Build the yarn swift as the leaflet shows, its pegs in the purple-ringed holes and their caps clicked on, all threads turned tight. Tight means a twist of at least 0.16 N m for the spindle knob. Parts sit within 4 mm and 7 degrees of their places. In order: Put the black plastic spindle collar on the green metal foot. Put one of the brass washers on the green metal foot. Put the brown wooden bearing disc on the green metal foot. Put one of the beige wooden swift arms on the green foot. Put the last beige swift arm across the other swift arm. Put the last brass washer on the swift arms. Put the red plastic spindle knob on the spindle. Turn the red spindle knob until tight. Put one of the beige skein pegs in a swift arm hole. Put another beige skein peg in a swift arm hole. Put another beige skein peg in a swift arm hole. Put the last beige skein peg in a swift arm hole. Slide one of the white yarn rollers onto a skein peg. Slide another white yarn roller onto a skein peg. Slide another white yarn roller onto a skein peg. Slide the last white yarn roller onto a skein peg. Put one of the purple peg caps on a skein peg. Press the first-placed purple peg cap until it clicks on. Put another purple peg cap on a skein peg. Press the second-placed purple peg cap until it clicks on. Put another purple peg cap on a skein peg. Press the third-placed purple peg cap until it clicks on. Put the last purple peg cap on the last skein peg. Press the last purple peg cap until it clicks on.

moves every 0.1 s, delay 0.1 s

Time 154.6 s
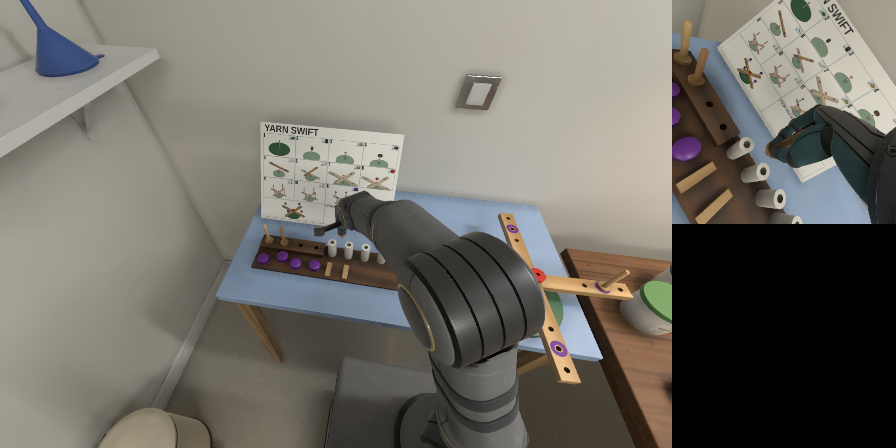C550 R511636361500600500484500599000t512534604i518549605m503544605e535545271

R568490483500489500500
R568490481500489500500
R567490479500489500500
R567490477500489500500
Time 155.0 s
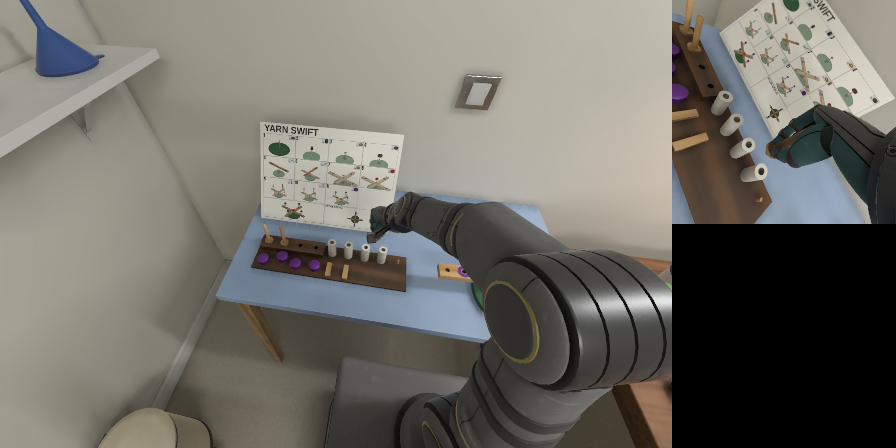C550 R534633354500600500472500596000t512534604i518549605m503544605e545543264

R566490475500490500500
R565491473500490500500
R563492472500491500500
R561493471500492499500
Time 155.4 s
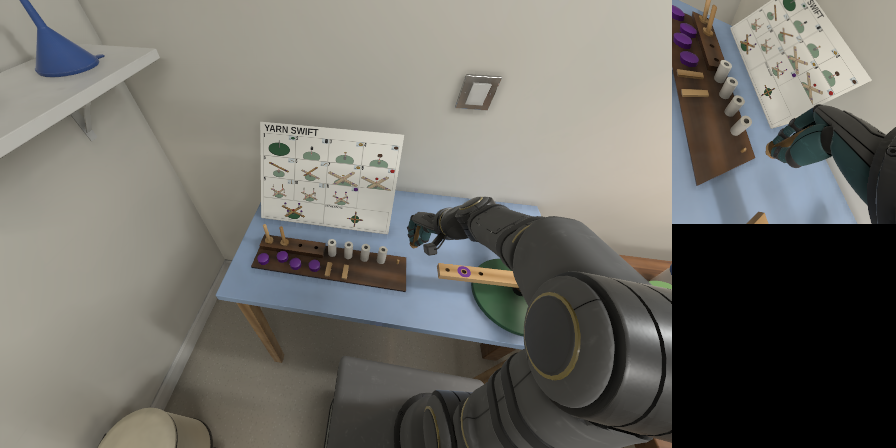C550 R556630346499600500461500592000t512534604i518549605m503544605e549542259

R555494472500494499500
R548497474500495499500
R537500479
R528502485499498500500
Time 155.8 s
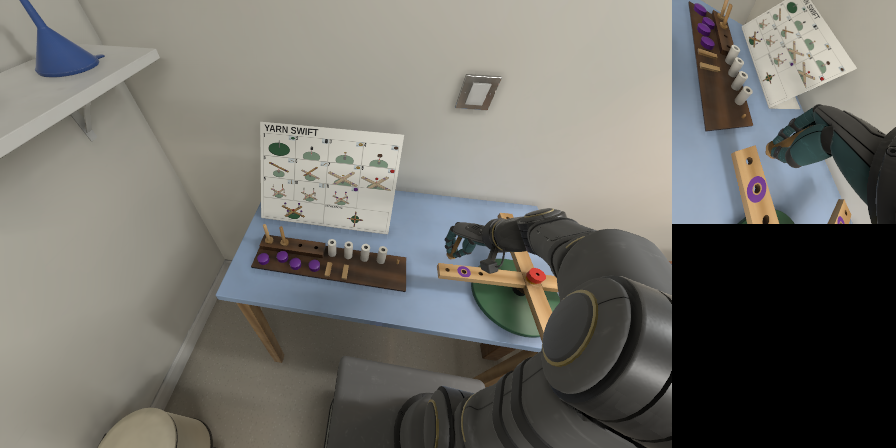C549 R574629339500600501455499589000t512534604i518549605m503544605e550544262

R517504491
R510505495
R505505498
R502503499
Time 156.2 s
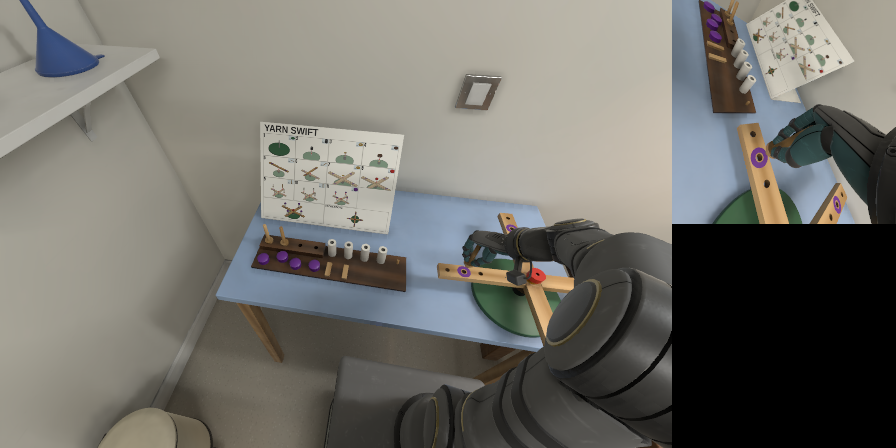C549 R580631335500600500454500589000t512534604i518549605m503544605e551544263

hold
hold
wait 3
Rt502511496i499489496
hold
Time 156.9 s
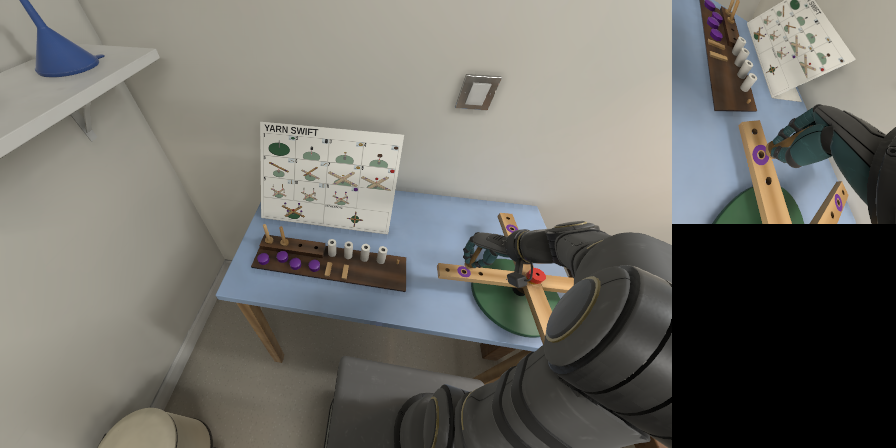C549 R581631335500600500454500589000t512534604i518549605m503544605e551544263

R500500501
hold
hold
R501506501500500503500
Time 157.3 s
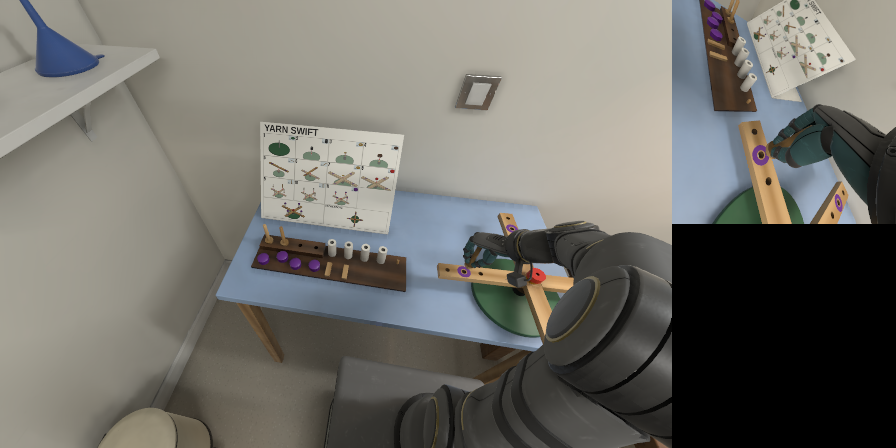C549 R581631335500600500454500589000t512534604i517549605m503544605e551544263

R502512502500500506500
R502515502
R502515502
R500513501500500499500
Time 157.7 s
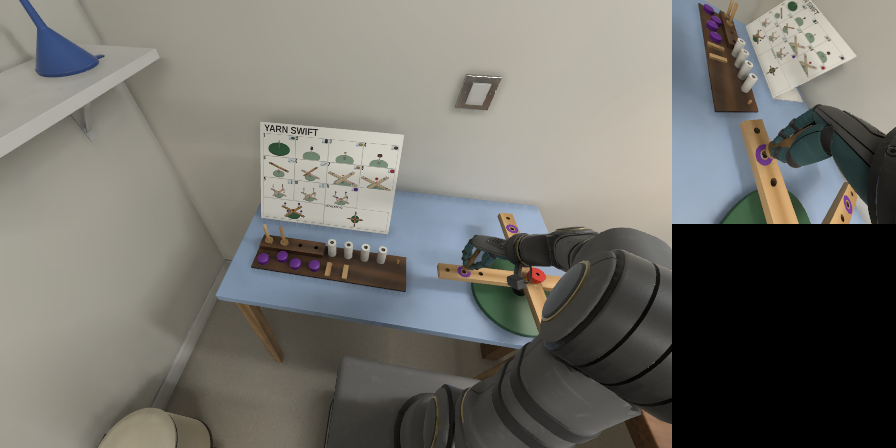C549 R581635336495600500454498589000t512534604i517549605m503544605e553545267

R499512501500500497500
R498512501500500494500
R498513501499500494500
R499515500499500495500
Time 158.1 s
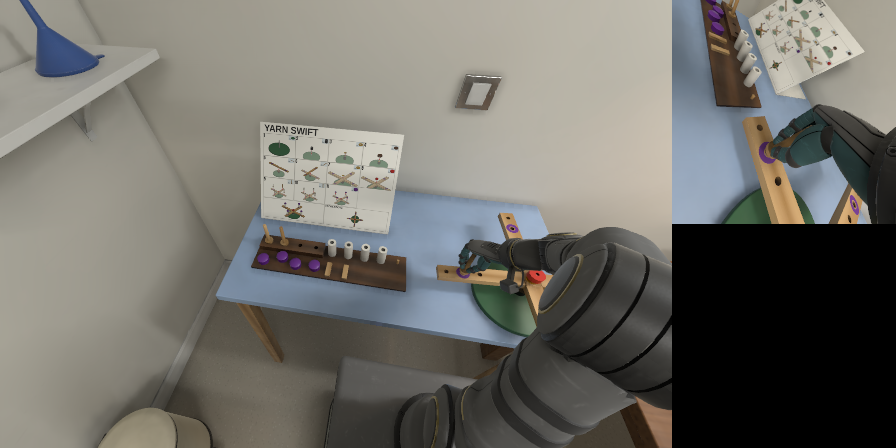C549 R581639336499600500454500589000t512534604i517549605m503544605e553545269

R500517500499500497500
R501517500500500498500e500503512
R501516500
hold
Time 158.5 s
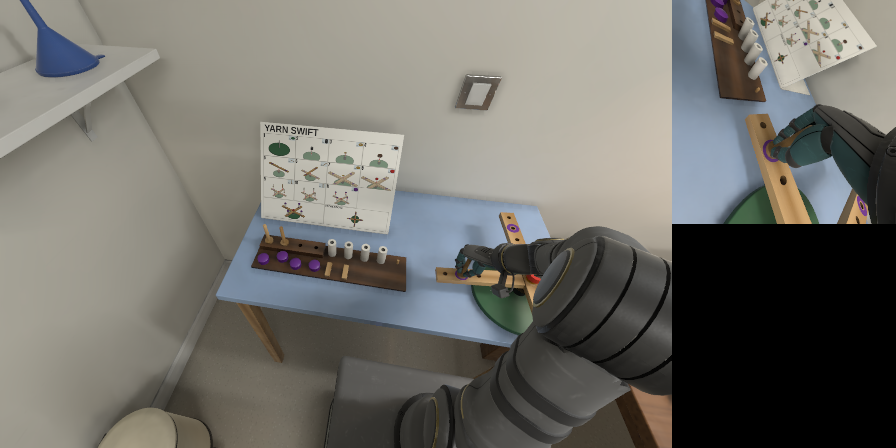C550 R581643334503600499453502588000t513534604i517549605m503544604e554544268

R501509500t502512496i500491497
hold
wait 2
R500505500t501506498i500495498m500499499
R500502500t500499500i499500500m500501500
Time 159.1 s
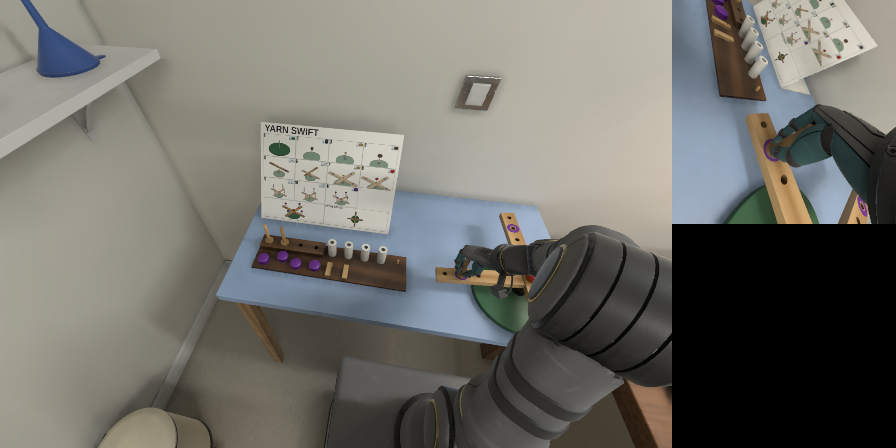C550 R577650336503600500452502588000t513534604i518549606m503544604e550552271

R499498500i500501500
R499494500t500498500i500502500m500502500
R500487500t500498500i500503500m500503500
R500479500t500497500i500503500m500504500
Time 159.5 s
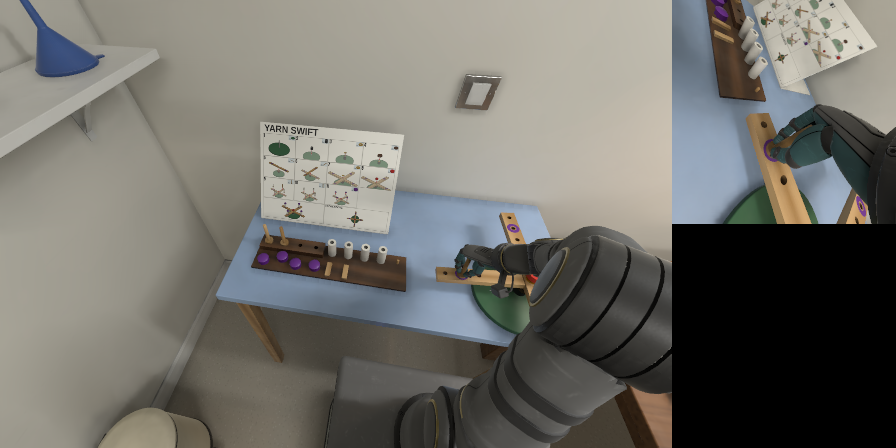C549 R580643336503600499454502589002t513532604i518550606m503544604e553546271

R500472500t500490500i500508500m500512501
R500470500t500486500i500509500m500516501
R500469501t500489500i500506500m500511501
R500469501t500495500
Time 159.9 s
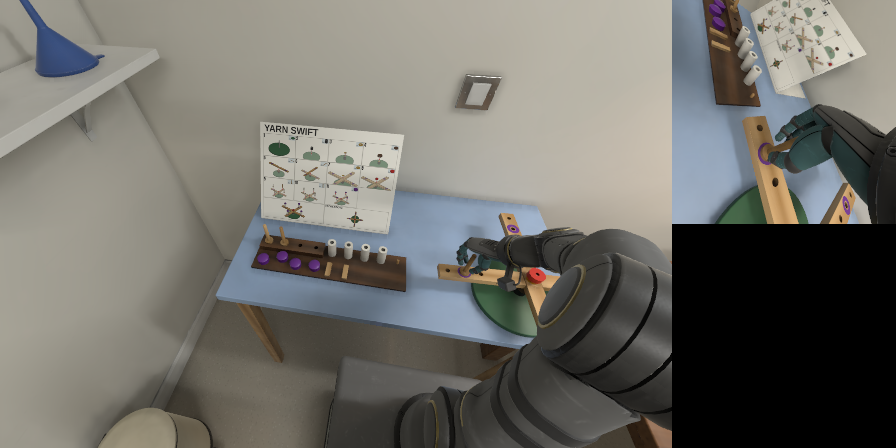C549 R580635336503600499454502589020t513524604i518558606m503555605e551544265

R498467502m501500500
R494466505
R479471514
R463480524
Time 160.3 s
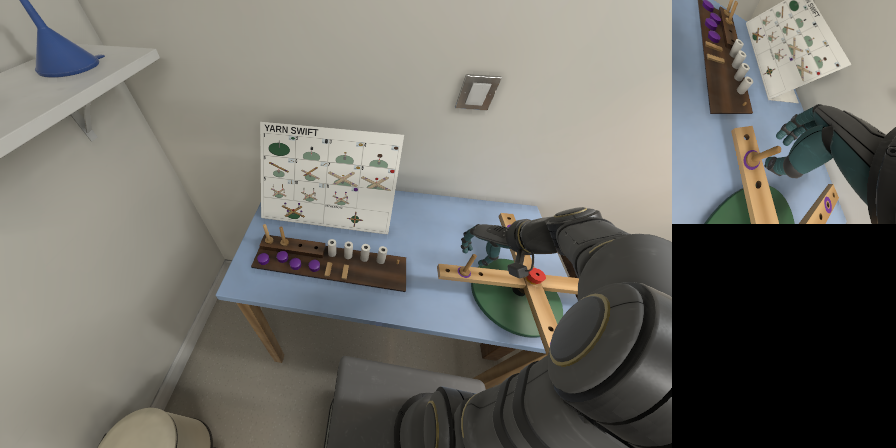C549 R579623337503600499454502589029t513519604i518560606m504560605e549543258

R450493531500499501500
R444502533
R442509532
R440511531
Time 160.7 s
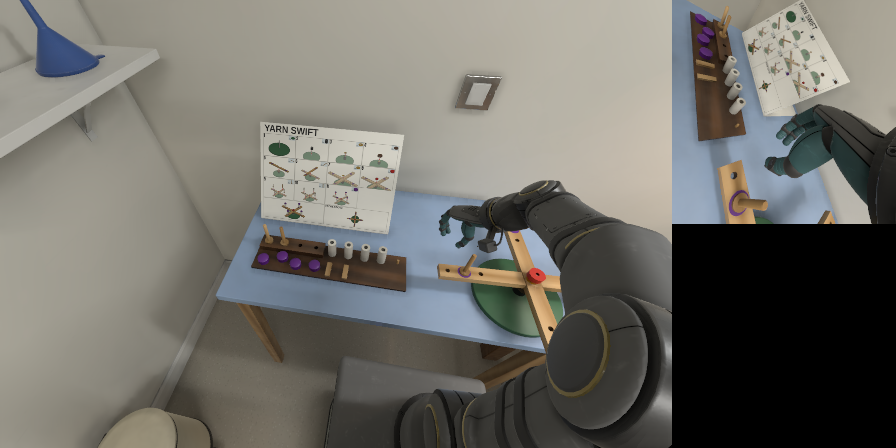C550 R565618343503600499453502588029t513519604i518560606m504560605e549542256

R439511529500499501500
R438511527
R438511525501499501500
R437511522501499501500
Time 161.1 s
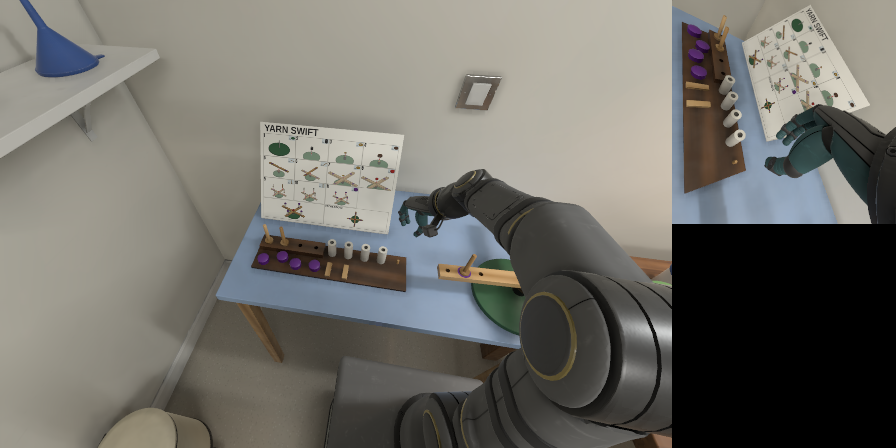C550 R544622353502600499452502588029t513519604i518560606m504560605e547542262

R437511520
R436511519
R436511517501499501500
R435510515
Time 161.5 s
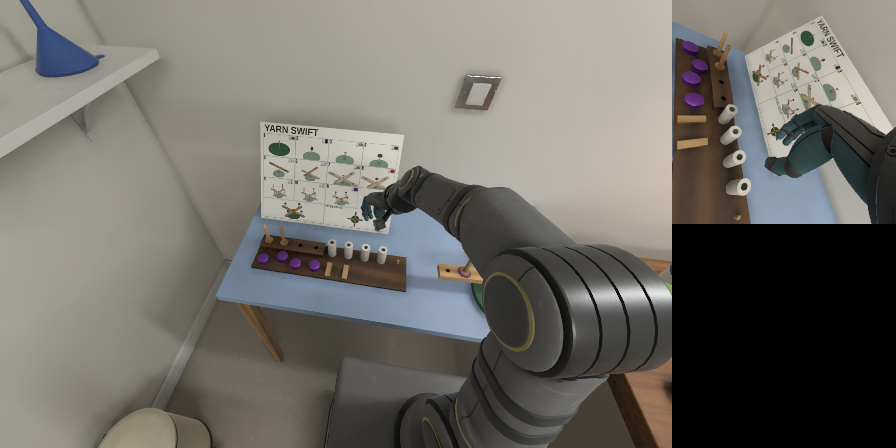C550 R519627361502600499451502587029t513519604i518560606m504560605e541545272

R435510513
R434510511500499501500
R434511509
R434511507
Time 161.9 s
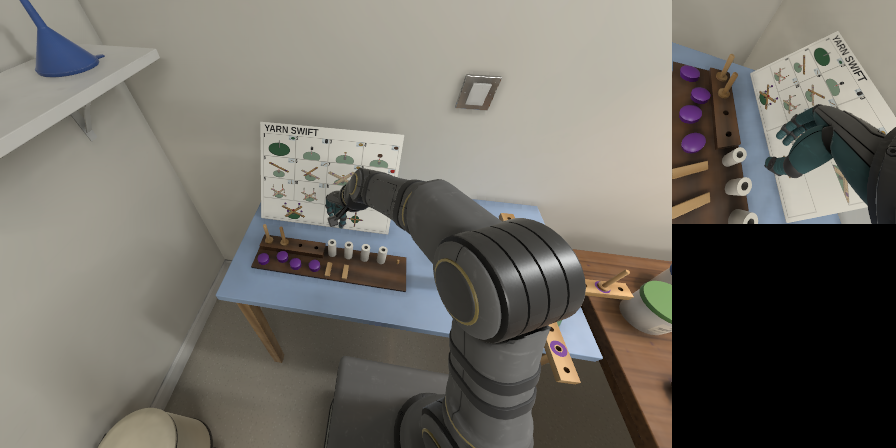C550 R496630366501600499450501587029t513519604i518560606m504560605e533549279

R437510504501499501500e463517511
R441509502
R451507501
R461506500
